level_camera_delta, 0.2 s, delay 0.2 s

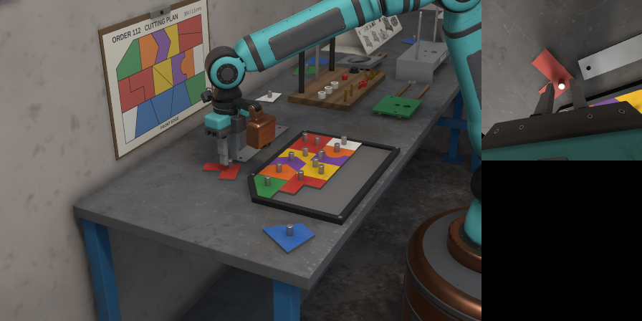R -51 650 1351, 0 100 0, 65 0 76, 30. Base. Camera 1465, -2 44 90, 100 4 0

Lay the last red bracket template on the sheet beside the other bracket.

R500514500500500500470 B500500500
